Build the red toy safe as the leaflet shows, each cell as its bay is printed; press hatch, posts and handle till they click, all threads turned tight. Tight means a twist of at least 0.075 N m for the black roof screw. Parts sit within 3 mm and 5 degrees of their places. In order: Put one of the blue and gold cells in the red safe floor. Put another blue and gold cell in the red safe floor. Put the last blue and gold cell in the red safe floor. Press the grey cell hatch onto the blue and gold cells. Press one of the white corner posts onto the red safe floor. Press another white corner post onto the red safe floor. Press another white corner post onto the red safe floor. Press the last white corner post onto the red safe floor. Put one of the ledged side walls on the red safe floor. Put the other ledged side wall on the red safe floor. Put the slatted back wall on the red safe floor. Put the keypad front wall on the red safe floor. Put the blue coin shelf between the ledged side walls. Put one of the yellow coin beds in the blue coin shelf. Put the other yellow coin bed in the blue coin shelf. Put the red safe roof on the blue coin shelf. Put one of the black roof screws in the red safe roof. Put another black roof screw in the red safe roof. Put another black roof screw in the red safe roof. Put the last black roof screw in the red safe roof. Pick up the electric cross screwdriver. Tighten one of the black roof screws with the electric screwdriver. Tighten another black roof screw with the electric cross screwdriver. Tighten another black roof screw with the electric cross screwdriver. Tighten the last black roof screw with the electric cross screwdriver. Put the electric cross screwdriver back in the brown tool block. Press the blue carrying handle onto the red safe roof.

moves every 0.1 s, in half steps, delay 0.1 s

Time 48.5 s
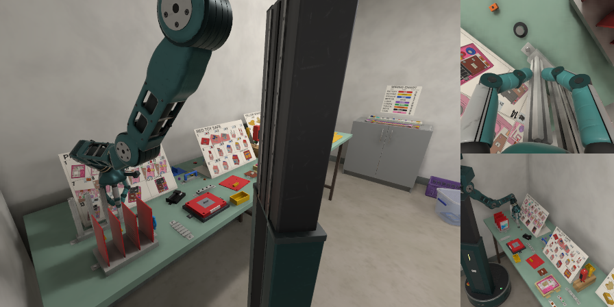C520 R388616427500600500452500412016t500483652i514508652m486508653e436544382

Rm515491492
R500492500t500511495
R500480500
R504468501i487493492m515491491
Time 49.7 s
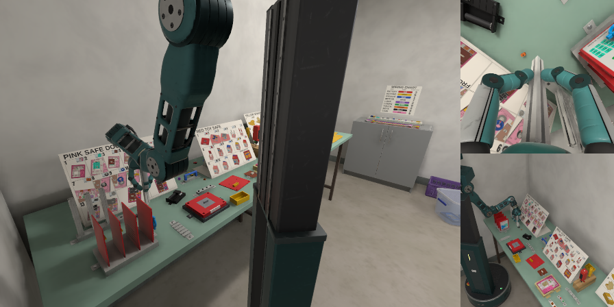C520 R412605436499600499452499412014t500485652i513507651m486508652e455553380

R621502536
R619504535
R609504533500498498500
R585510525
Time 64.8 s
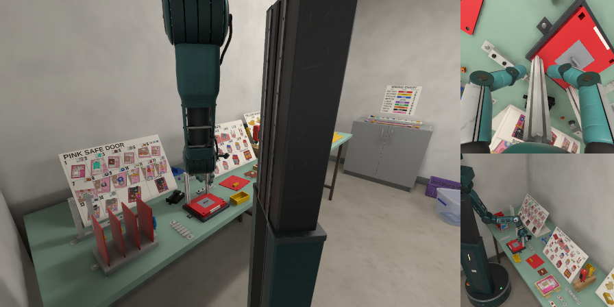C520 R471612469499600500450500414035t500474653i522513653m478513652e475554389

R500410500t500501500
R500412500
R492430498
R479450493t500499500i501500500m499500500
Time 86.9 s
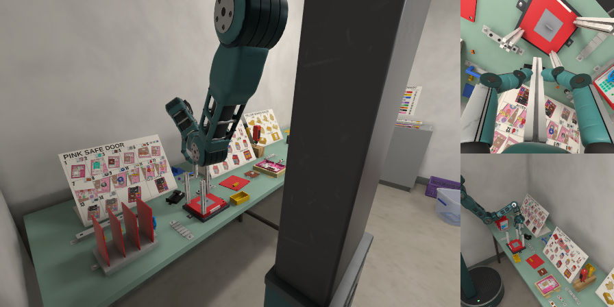C520 R463585458500600500435500424012t500484651i513508651m490506652e485549392

Ri489487492m508492495 B442504468
Ri489486492m508492495 B450503473
Ri489486492m508492495 B460503479
R495502503i489486492m507492495 B473502487
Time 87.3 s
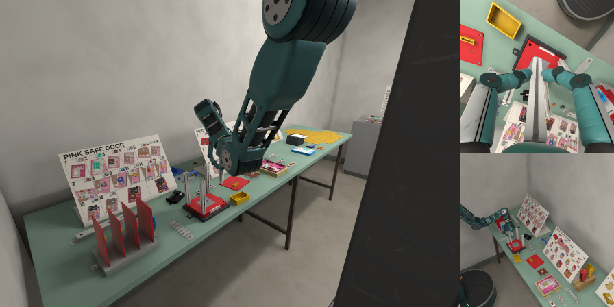C520 R491585444500600500428500430012t500484651i513508651m490506652e506549377

Ri489486492m507492495 B487502496
Ri489486492m507492495
Ri489486492m507492495
Ri489486492m507492495
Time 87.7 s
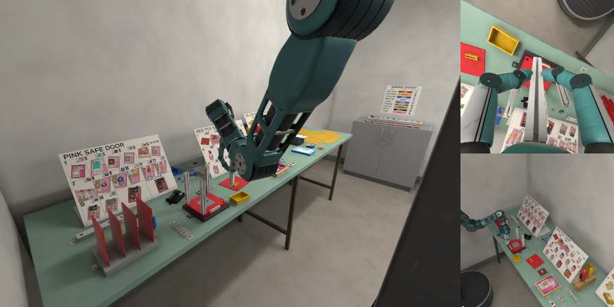C520 R499585440500600500426500432012t500484651i513508651m490506652e512549372

Ri489486492m507492495
Rt501513493i490486491m507492495
Rt501513493i490486491m507492495
Rt501513493i490486491m507492495
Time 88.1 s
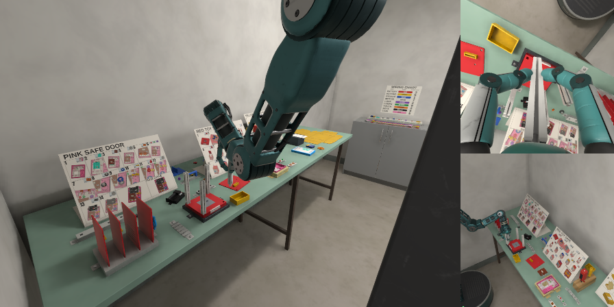C520 R498586440500600500427500432012t500484651i513508651m490506652e512549372

Ri490486492m507492495
Ri490486492m506492495
Ri490486492m506492495
R499506504500502500500i490486492m506492495 B500500500
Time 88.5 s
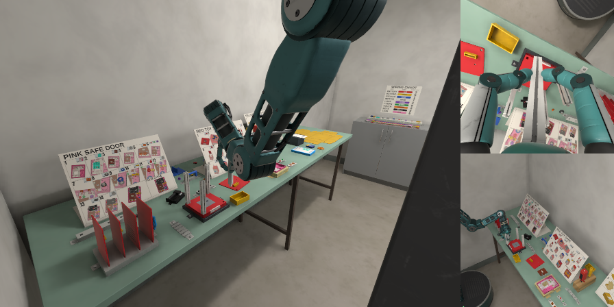C520 R498586440500600500427500432012t500484651i513508651m490506652e512549372

R490526514500508500500t501513494i490486493m506492496
R481550528500514500500t501513494i490486493m506492496
R471572542500520500500i490486493m506492496
R468582546500522500500t501514493i489486492m506492496
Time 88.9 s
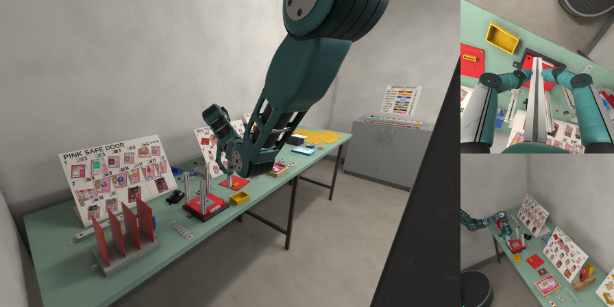C520 R496591443500600500423500436012t500484651i513508651m490506652e511548374

R475574535500518500500t501514493i489486492m506492496
R485556521501512502500t501514493i489486492m506491496
R494536509501506502500t501513493i489486492m506491495
R500520502t501513493i489486492m506491495
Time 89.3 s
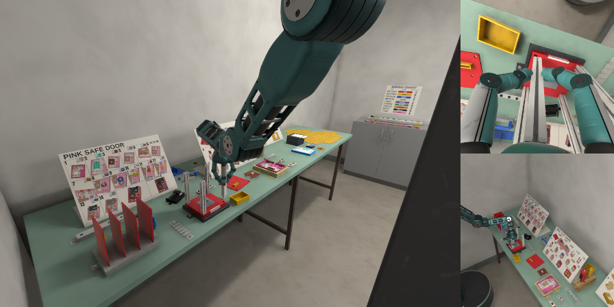C520 R491606451500600499416499446012t500484651i513508651m490506652e505540383

Rt501514493i489486492m506491495
R500502500t501513493i489486492m506492496
Rt501513493i489486492m506492496
Rt501513493i489486492m505491496
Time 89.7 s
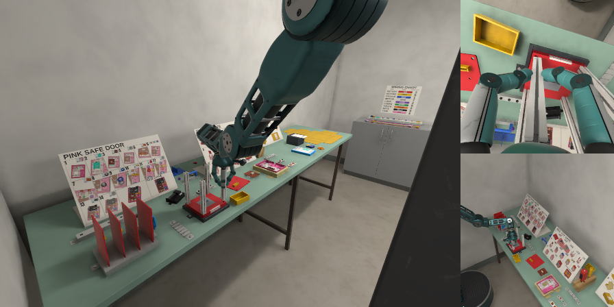C520 R491609451499600499415499447012t500484651i513508651m490506652e505540384

R500500500500502500500t501513493i489486492m506491495
R500500500502508499500t501513493i489486492m506491495
R500502500502514499500t501513493i489486492m506491495
R500502500502516499500t501513493i489486492m505491496
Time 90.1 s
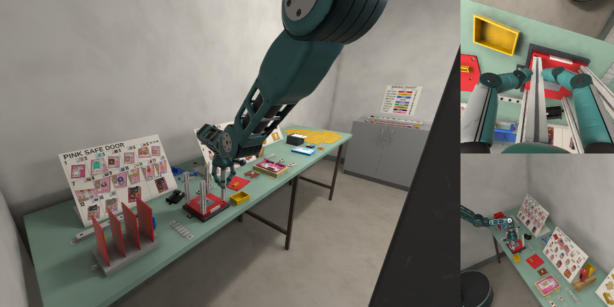C520 R491609451500600500414500449012t500484651i513508651m490506652e505539384

R500502502502514499500t501513493i489486492m505491496
R500502502t501513493i489486492m505491496
R500502500500502500500t501513493i489486492m505491496
Rt501513493i489486492m505491496
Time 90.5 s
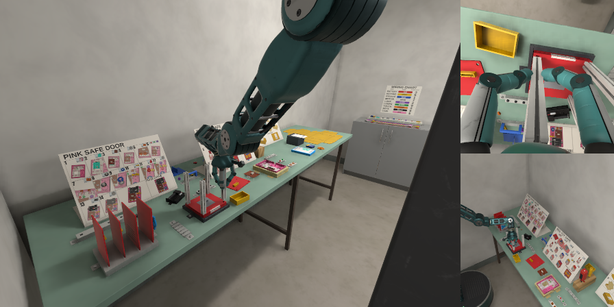C520 R490610451501600502410501457012t500484651i513508651m490506652e504538386

Rt501513494i489486492m505491496
Rt501513494i489486492m505491496
R500502500498500501500t501513493i489486492m505491496
R500506500497500503500t501514493i489486492m505491496
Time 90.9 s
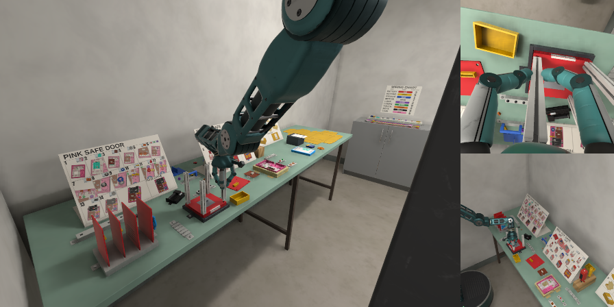C520 R490610451500600501410501457012t500484651i513508651m490506652e504538386

R500512500t501514493i489486492m505491496
R500512500t501514493i489486492m505491496
Rt501514493i489486492m505491496
R500502500t501514493i489486492m505491496
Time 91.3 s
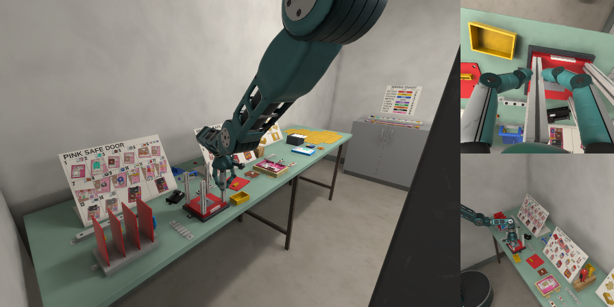C520 R490612451499600500410499457012t500484651i513508651m490506652e504537387

Rt501514493i489486492m505491496
Rt501514493i489486492m505491496
R500502500t501514493i489486492m505491496
R500510498t501514493i489486492m504491496
R500516498t501514493i489487492m504491496
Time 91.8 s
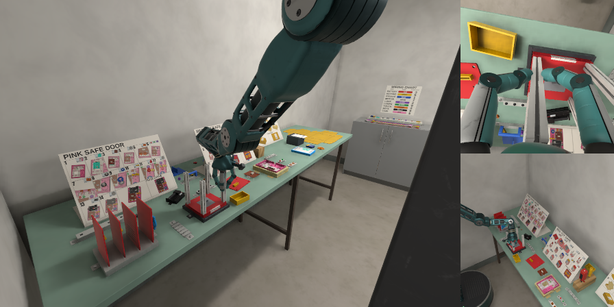C520 R490613451499600500410499457012t500484651i513508651m490506652e504537387

R500518500t501514493i489487492m504491496
R500518500t501513493i489487492m504491496
R500524498t501513493i489487492m504491496
R500528498t501513494i489487493m504491497
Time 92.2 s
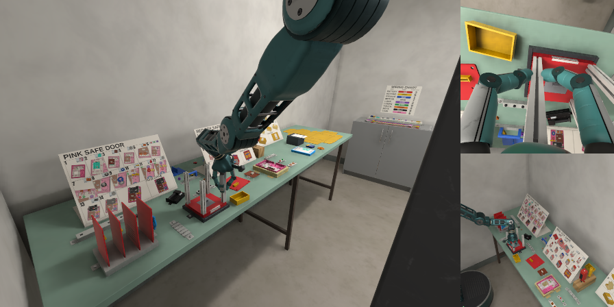C520 R490615451499600501410499457012t500484651i513508651m490506651e503535388

R500524498t501513494i489487493m503491498
Rt501513494i489486492m501492498
Rt501513494i489486492m501493498
Rt501512494i489486492m501493498
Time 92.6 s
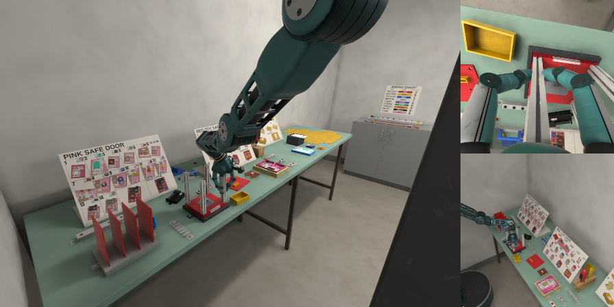C520 R490617452499600501410499457010t500485650i514508651m492505650e502533390

R503512495t501508496i492492495m501496499
R503506495t500502499i498498499m500499500
R503500495t500499500i501500500m499500500
Rt500499500i501501500
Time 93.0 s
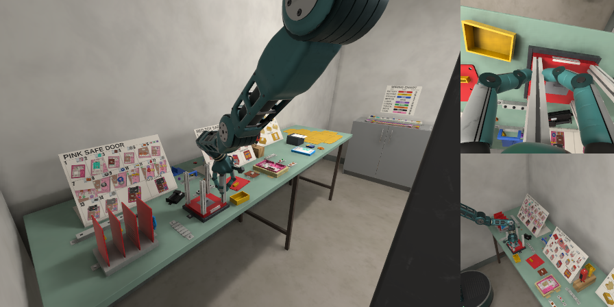C520 R490616452499600501409499457011t500484651i514508651m491505651e502534389

Rt500499500i501501500m498501500
Rt500498500i502501500m498501500
Rt500493500i506503500m491505500
Rt500491501i507504501m487507501
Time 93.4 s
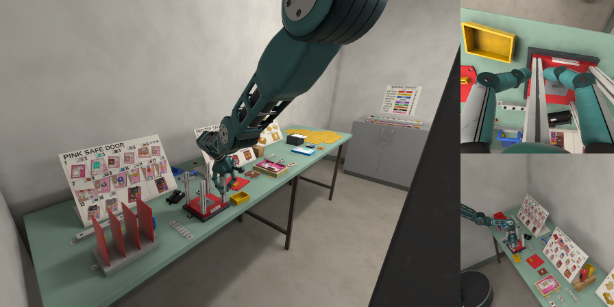C520 R490616451499600500410499457017t500481651i516509651m489506651e503535388

Ri505503501m488507501
Rt500498501m494504501
R500488500
R500470500m501500501
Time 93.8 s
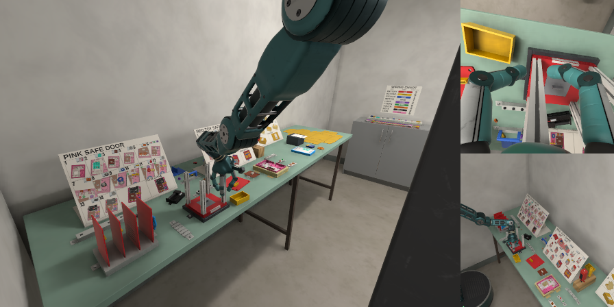C520 R491616451499600500410499457035t500474652i522513652m477513652e503535388

R500444500
R500422500
R498412500
R498414500
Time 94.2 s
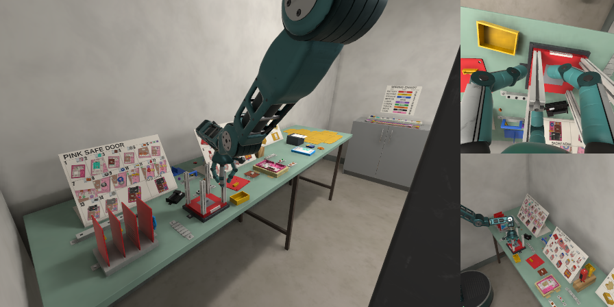C520 R491603451499600501410499457034t500475652i522513652m478513653e505539385

R491430494498498500500
R481448485498492500500m501499500
R457464467500482498500t500504501i497498501m504498500
R431470446500470498500
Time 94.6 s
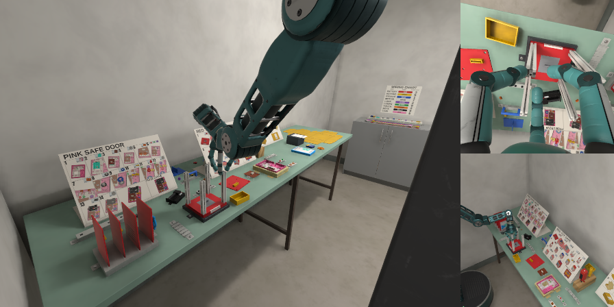C520 R488590449499600500411499454034t500475652i522513652m479512653e504540383

R412476429498462500500t500504500i496498500
R402482422498456500500t500504498i495497498m505497498
R398492419500454500500t500501500i498499500m501499500
R398500419500454500500
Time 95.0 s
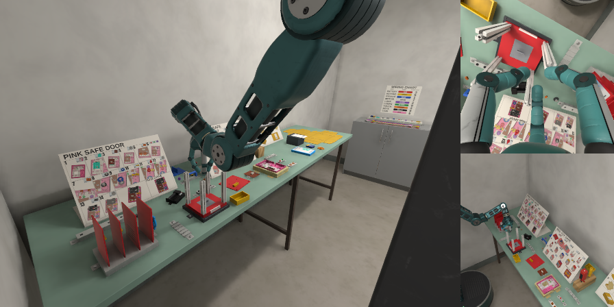C520 R469585434500600500428500431023t500480652i517510652m483510652e499543374

R398504419498456500500
R398508419498456501500
R398510419500454502500
R398512419500454500500
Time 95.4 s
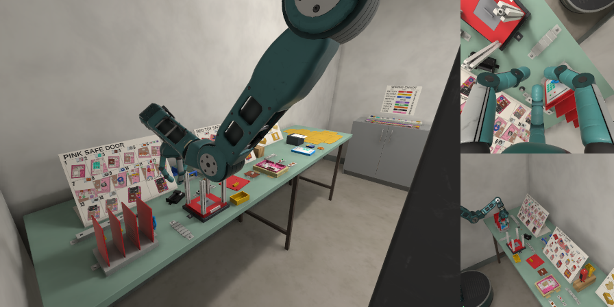C520 R448586416500600500454500411024t500479653i517510653m483510653e492545364

R396510419500454500500
R396512419500456502500
R398512419500456502500
R400512420500454502500
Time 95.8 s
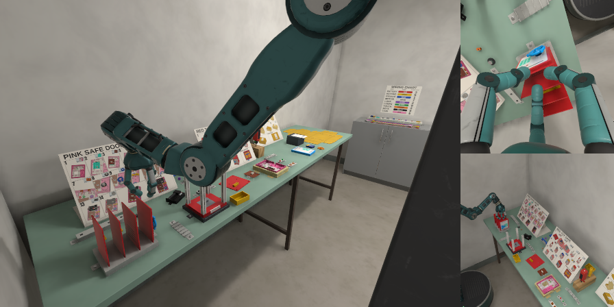C520 R429588401501600500482500402024t500479653i517510653m483510653e484543356

R400512420500454502500
R402514422500456502500
R417512434500464502500
R436510449500472502500
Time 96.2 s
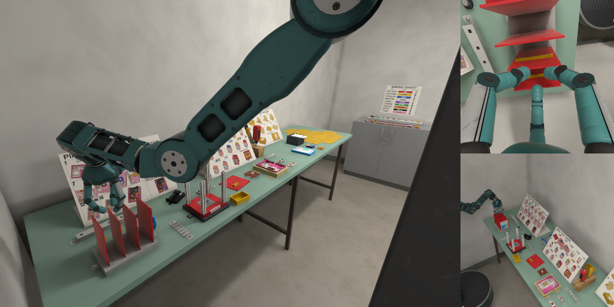C520 R406592382501600500519500402024t500479653i517510653m483510653e474537349

R462506470500484502500
hold
hold
R501500502
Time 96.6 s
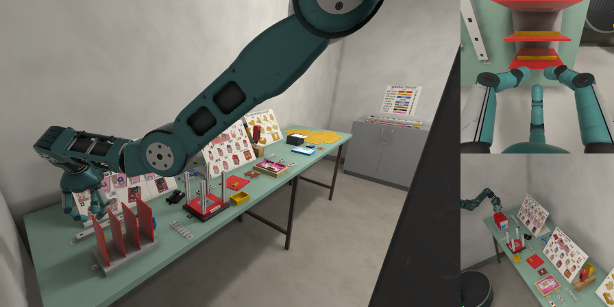C520 R399593377500600500528500404024t500479653i517510653m483510653e468532347

hold
hold
R503512505498500501500
R510530511493498504500
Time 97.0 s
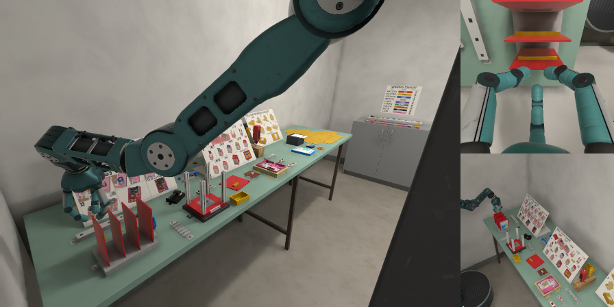C520 R399593377500600500528500404024t500479653i517510653m483510653e468532347

R510546511493498504500
R505554505t500502500i498499500m501499500
R500550500t500506500i495497500m505497500
R499538498
